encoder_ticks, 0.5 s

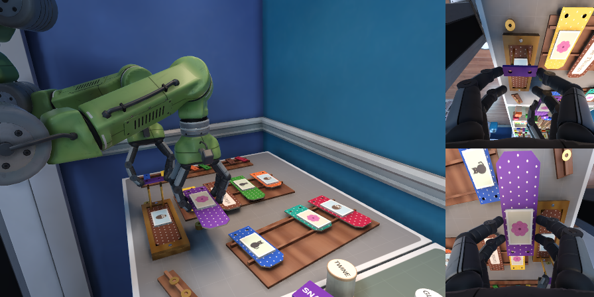R joints -13 -57 81 81 131 133 -28, 341 -141 97, 0 0 -100, -99 15 0, 53, tips 18 -34 146, 18 34 147, -18 34 146, -18 -34 146. L joints -27 -66 82 87 160 117 -18, 276 6 108, -5 -34 -94, 99 -15 0, 53, tips 18 34 147, 18 -35 147, -18 -31 146, -18 31 146. Torso joints 747. Base. Camera 127 -638 386, 46 83 -31, 87 -50 -5
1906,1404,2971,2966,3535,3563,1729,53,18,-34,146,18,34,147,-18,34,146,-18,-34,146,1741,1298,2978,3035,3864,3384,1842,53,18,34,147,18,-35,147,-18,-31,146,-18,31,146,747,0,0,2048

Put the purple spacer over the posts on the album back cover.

1906,1391,2992,2959,3534,3564,1728,38,18,-31,146,18,31,146,-18,31,146,-18,-31,146,1736,1322,2950,3037,3867,3377,1851,37,18,32,146,18,-31,147,-18,-31,146,-18,31,146,743,0,0,2048
